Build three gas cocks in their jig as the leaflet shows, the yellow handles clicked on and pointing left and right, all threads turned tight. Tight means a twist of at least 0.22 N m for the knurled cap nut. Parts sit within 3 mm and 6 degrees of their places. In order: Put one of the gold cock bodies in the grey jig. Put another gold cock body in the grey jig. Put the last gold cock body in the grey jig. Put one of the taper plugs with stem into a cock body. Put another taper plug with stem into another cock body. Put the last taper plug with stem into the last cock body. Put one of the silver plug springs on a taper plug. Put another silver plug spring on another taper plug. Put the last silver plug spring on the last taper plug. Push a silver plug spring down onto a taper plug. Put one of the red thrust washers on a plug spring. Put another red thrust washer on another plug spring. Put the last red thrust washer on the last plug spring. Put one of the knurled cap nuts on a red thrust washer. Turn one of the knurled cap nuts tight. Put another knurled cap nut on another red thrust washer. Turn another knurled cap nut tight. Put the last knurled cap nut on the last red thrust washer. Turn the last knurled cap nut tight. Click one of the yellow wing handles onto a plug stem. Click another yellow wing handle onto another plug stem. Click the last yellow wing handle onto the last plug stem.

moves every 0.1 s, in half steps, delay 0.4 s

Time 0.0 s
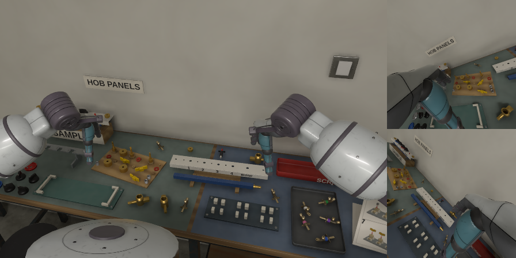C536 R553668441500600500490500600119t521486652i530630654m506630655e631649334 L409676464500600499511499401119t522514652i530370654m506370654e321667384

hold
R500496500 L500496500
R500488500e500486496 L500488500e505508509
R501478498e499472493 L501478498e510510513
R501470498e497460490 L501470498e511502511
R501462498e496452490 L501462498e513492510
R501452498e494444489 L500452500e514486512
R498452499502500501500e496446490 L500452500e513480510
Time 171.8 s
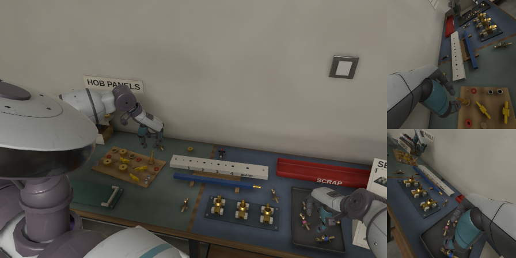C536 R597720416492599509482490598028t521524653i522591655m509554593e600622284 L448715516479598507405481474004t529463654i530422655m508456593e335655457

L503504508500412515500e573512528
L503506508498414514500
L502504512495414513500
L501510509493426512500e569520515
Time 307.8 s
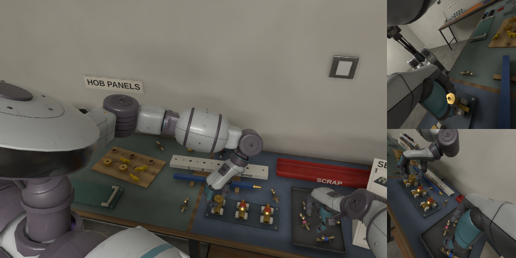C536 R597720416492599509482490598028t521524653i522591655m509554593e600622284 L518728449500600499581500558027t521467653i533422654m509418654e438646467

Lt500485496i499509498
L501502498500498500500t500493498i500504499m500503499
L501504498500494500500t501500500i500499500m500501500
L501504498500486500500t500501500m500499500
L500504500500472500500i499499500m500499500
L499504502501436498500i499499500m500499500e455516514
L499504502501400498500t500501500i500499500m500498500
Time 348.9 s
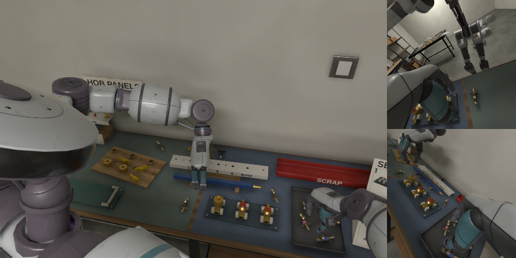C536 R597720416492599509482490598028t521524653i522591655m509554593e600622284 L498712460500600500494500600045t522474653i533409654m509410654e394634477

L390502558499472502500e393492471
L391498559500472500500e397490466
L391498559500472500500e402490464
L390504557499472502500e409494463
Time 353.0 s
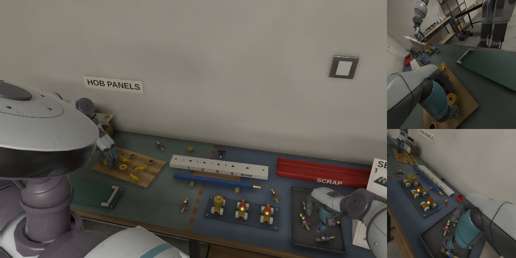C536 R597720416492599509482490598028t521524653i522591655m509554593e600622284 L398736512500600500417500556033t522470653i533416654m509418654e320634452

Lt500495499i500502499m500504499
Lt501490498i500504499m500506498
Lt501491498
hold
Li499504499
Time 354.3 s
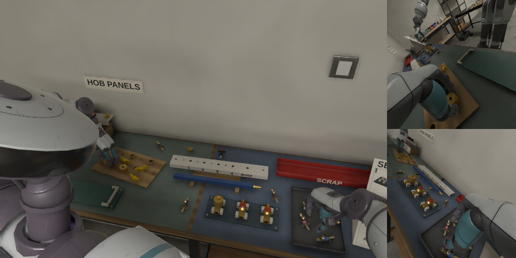C536 R597720417492599509482490598028t521524653i522591655m509554593e600622284 L398735512500600500417500556028t522467652i534419654m509418654e320633452

L586454453498464499500t501488497m500506498
L604484446500458500500t501487497i499507498m500507498
L610492443501456498500
L612498442501454498500
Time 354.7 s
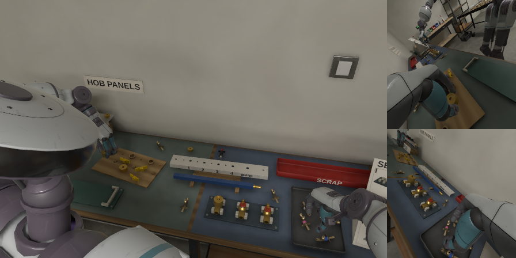C536 R597720417492599509482490598028t521524653i522591655m509554593e600622284 L401718511500600501416499554028t522467653i533419654m509418654e315628449

L610500442501454498500e514496512
L605500444502456496500e521494517
L602498447502458496500
L597500447500460496500
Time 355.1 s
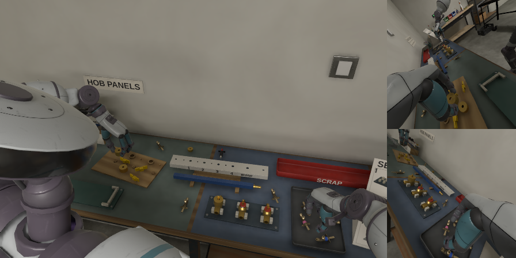C536 R597720416492599509482490598028t521524653i522591655m509554593e600622284 L420712501499600500404499529027t522467653i533420654m509419655e313627447

L595502448502462496500
L594500450501462498500
L596500451501462498500
L598500450501460498500
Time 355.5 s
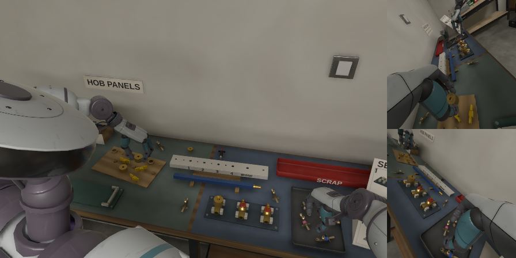C536 R597720416492599509482490598028t521524653i522591655m509554593e600622284 L442712490498600500400498497027t522467653i533420654m509419655e318627451

L604502446501458498500
L610500443503456499500e612534553
L613500440503456499500e630536553
L615500441503454499500e644538548
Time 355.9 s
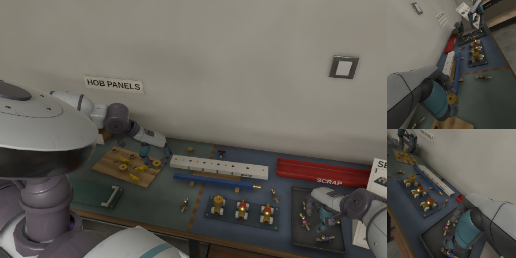C536 R597720416492599509482490598028t521524653i522591655m509554593e600622284 L462712480499600499405499469027t522467653i533420654m509419655e328629458

L613502440500454500500e658542541
L613498440503454499500e669540530
L611502440502454501500e677540516
L613502440502454501500e682538503
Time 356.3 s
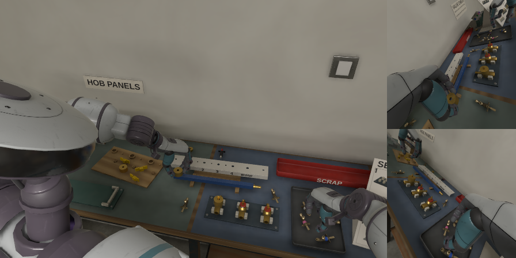C536 R597719417493599509482490598028t521524653i522591655m509554593e600622284 L484712469500600499419499442027t522467653i533420654m509419655e350635469

L613502440502456501500e684534489
L609508441502456501500e674536476
L587514451502464501500e640532471
L559522466501476503500
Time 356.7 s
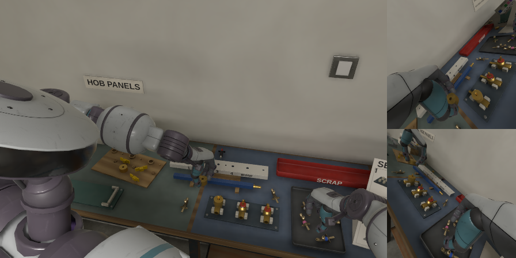C536 R597720416492599509482490598028t521524653i522591655m509554593e600622284 L507712457500600499442500418027t522467653i533420654m509419655e383644475

L529526482499488502500
L511518494
L502512501501498498500
hold
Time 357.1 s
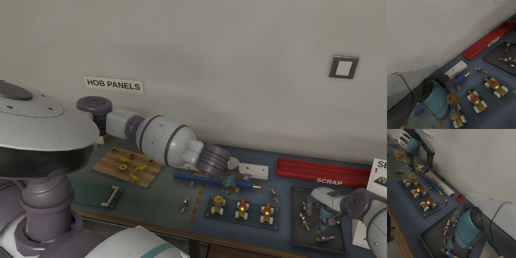C536 R597720417492599509482490598028t521524653i522591655m509554593e600622284 L529713446501600500469500405027t522467653i533420654m509419655e417650472

hold
L501500498
hold
hold
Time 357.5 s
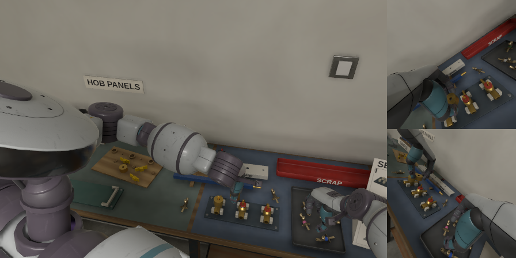C536 R597720417492599509482490598028t521524653i522591655m509554593e600622284 L532717444500600499475499403027t522467653i533420654m509419655e424654469

hold
L512500498
L526502495
L535510493
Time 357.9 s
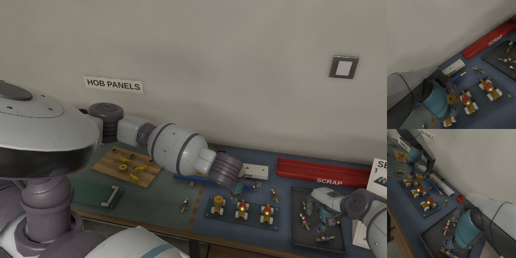C536 R597720416492599509482490598028t521524653i522591655m509554593e600622284 L533718444500600500475500403027t522467653i533420654m509419655e424654469

L538516492e536504487
L526520495
L512518498
L500514500
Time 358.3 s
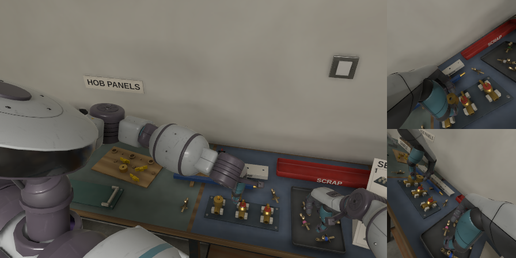C536 R597720417492599509482490598028t521524653i522591655m509554593e600622284 L535718443500600500475500403027t522467653i533420654m509419655e426655469

L497506501
hold
hold
hold
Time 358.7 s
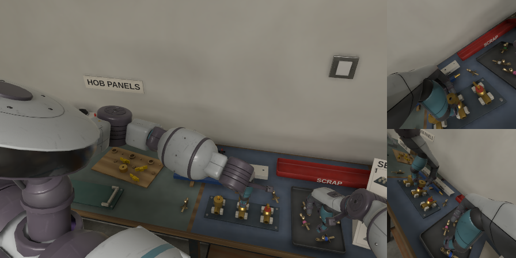C536 R597720416492599509482490598028t521524653i522591655m509554593e600622284 L540722442500600500475500403027t522467653i533420654m509419655e431656466

hold
hold
hold
L500500500
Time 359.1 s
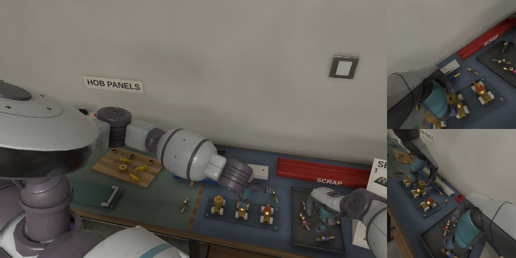C536 R597720416492599509482490598028t521524653i522591655m509554593e600622284 L540723442500600500475500403027t522467653i533420654m509419655e431657466

L501504498
L501508498
L500510500
L500510500
L498514499
L500498500
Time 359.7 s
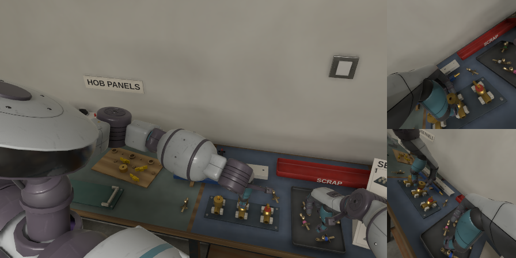C536 R597720416492599509482490598028t521524653i522591655m509554593e600622284 L540723442500600500475500403027t522467653i533420654m509419655e431657466

hold
hold
L500500500
hold
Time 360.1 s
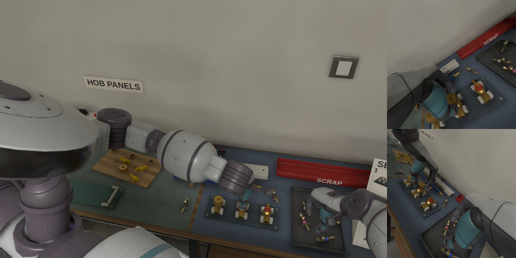C536 R597720416492599509482490598028t521524653i522591655m509554593e600622284 L540724442501600500475500403027t522467653i533420654m509419654e431658466

hold
L500498500
L500496500
L500494500
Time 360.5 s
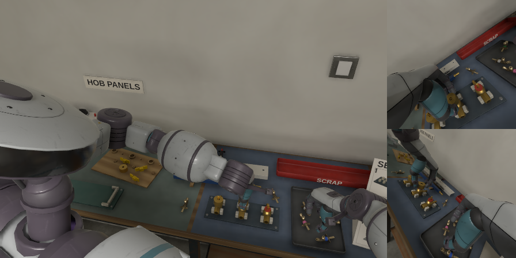C536 R597720417492599509482490598028t521524653i522591655m509554593e600622284 L540724442500600500475500403027t522467653i533420654m509419654e431658466

L501496503
L500502504
L501508503
L500512500
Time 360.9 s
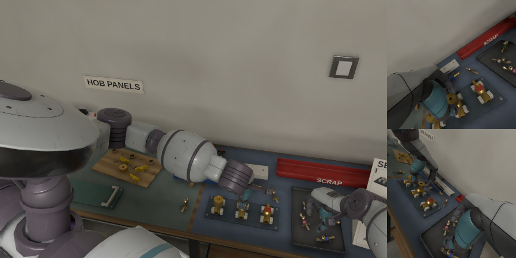C536 R597720416492599509482490598028t521524653i522591655m509554593e600622284 L540723442500600500475500403027t522467653i533420654m509419655e431658466

L500512500
L500512500
L501510498
L499510497
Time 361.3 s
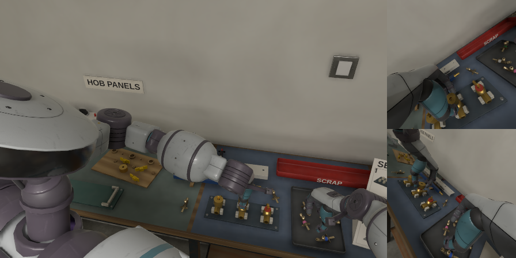C536 R597720416492599509482490598028t521524653i522591655m509554593e600622284 L540724443500600500475500403027t522467653i533420654m509419655e430658466

L499512497
L497512497
L500498500
hold
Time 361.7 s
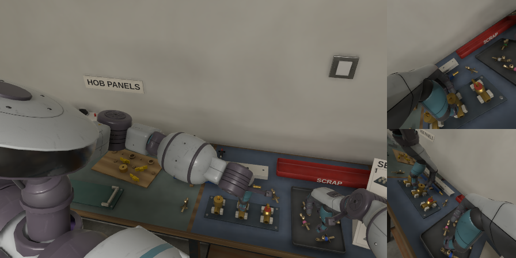C536 R597720416492599509482490598028t521524653i522591655m509554593e600622284 L540727443500600500475500403027t522467653i533420654m509419655e430660466

hold
hold
hold
hold
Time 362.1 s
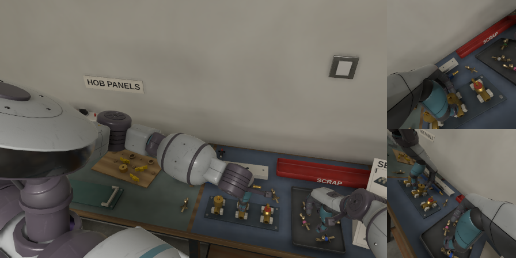C536 R597720416492599509482490598028t521524653i522591655m509554593e600622284 L540727442500600500475500403027t522466653i533420654m509419655e430660465

hold
L500498500
L500496500
L499496497
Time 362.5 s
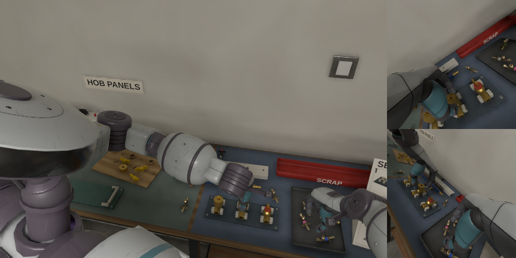C536 R597720416492599509482490598028t521524653i522591655m509554593e600622284 L540727443500600500475500403027t522466653i533420654m509419655e430660465

L499500497
L499504497
L500508500
L501512498
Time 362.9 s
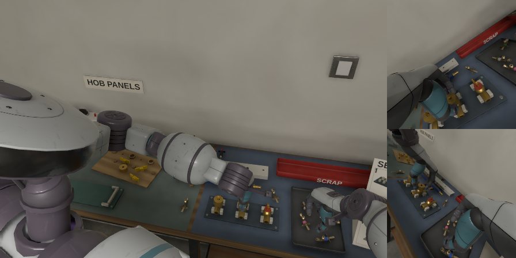C536 R597720417492599509482490598028t521524653i522591655m509554593e600622284 L540726443500600500475500403027t522466653i533420654m509419655e430660465

L500500500
hold
hold
hold
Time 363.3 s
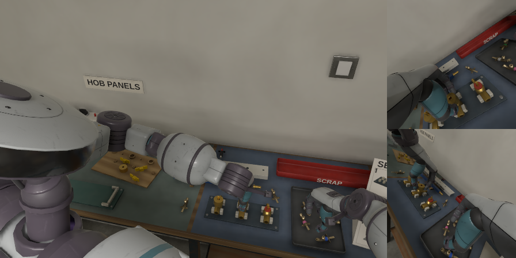C536 R597720416492599509482490598028t521524653i522591655m509554593e600622284 L540727442500600500475500403027t522466653i533420654m509419654e430660465

Lt500487497i500506499m499507497
L500500500
hold
L500498500
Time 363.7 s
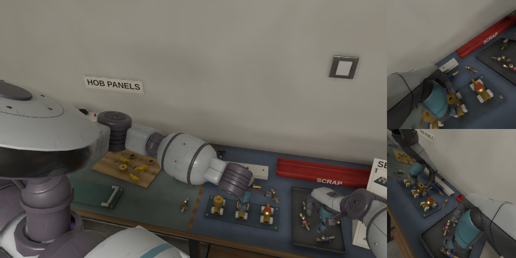C536 R597720416492599509482490598028t521524653i522591655m509554593e600622284 L540726442500600500475500403027t522467653i533420654m509419655e430660465

hold
L501498498
L500498496
L500502496
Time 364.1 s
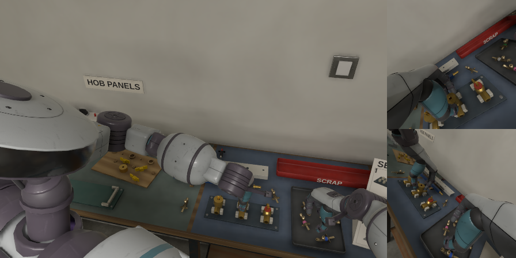C536 R597720416492599509482490598028t521524653i522591655m509554593e600622284 L540726442500600500475500403027t522466653i534420655m508419654e430660465

L501506498
L500510500
L500514500
L500500500
hold
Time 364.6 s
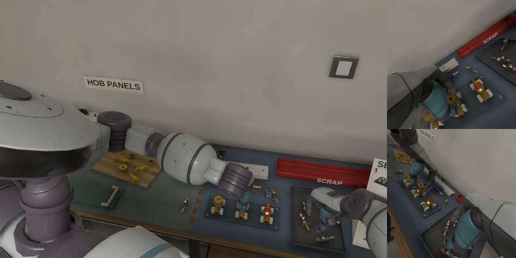C536 R597720416492599509482490598028t521524653i522591655m509554593e600622284 L540726442500600500475500403027t522466653i534420655m508419654e430661465

hold
L500500500
hold
hold
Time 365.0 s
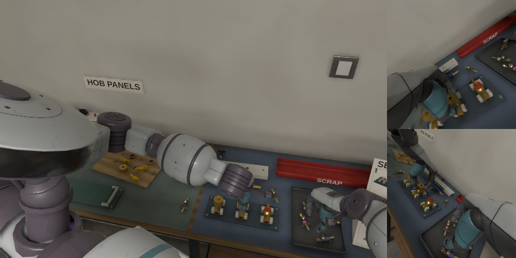C536 R597720416492599509482490598028t521524653i522591655m509554593e600622284 L540726442500600500475500403027t522466653i534420655m508419654e430661465

L501500498
L499498497
L499496497
L500498500
